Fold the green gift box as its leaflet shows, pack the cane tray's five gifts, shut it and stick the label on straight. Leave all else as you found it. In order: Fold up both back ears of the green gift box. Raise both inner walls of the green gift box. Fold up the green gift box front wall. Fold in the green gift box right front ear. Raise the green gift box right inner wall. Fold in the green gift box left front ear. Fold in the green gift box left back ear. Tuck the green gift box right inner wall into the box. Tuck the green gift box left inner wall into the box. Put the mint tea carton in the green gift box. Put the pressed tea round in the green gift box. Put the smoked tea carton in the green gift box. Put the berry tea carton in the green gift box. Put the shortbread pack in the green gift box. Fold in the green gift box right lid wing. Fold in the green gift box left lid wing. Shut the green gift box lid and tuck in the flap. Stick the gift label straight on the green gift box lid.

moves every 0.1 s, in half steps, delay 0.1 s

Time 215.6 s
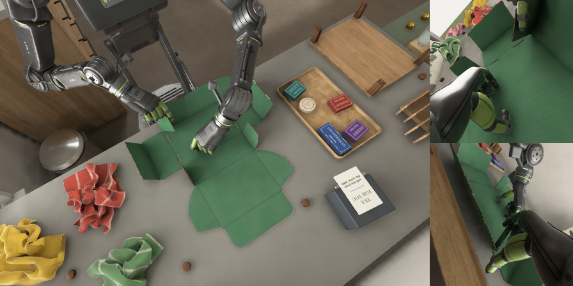C566 R441669350513596476591479465058t515497624i515598625m506544574r490540566l479539560e344654388 L482684330500600499584501554030t516484607i516422608m506457574r490460566l479461560e519630414

R514498511500532500500t500499499 Li500499502
R515498510500532500500t500500498i499499500
R517498511499530502500e552514549 Lt501503500
R518498509499524502500t500508500i498489500e540510523 Lt501502500
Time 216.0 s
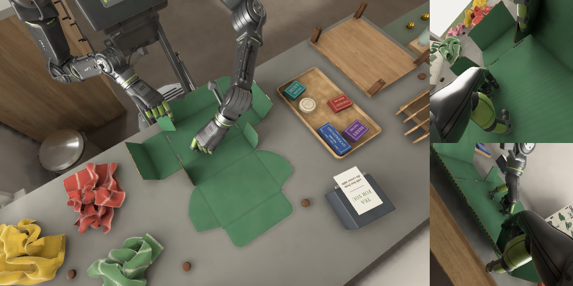C566 R443669352507596474580479444055t515498625i517593626m507543574r490540566l479539560e355659400 L482684330500600499584501554030t516484607i516422608m506457574r490460566l479461560e519630414

R518498502t500513500e523506493
R517498496t500513500i500489500e514504478
R513496494t500511500i500490500e510502473
R513496494t500511500i500489500e511502479 Li500498501
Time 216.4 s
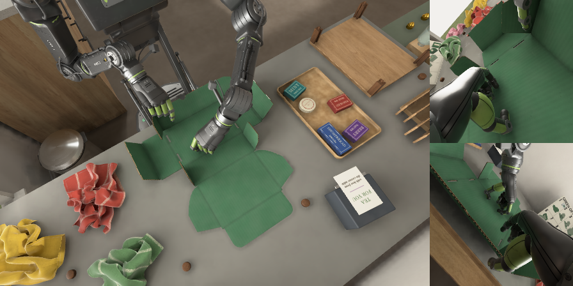C566 R447668353504596473573479435038t515510624i515583626m506544574r490540566l479539560e361660401 L482684330499600499584501554030t515484607i516422608m506457574r490460566l479461560e519630414

R514496497t500510500i500488499e513502487
R511498498t500509500i500488499
R507498497t500509500i500494500
Rt500497500i500496500 Lt502503501
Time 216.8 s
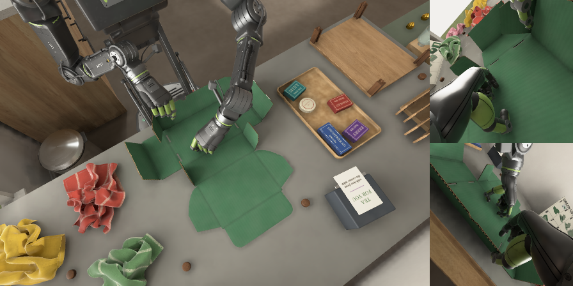C566 R449668352504596473574479436020t515521624i515569625m506544574r490540566l479539560e364661398 L482684330500600499584501554029t515484607i516422607m506457574r490460566l479461560e519630414

Rt500502499i500498499r500501499 Li500499502
Rt501515496i502484495m500500498r500501498l500500498
Rt503529491i504474490m500500497r500500497
Rt503533488i505471487m500500497r500500497l501500497 Li500500502
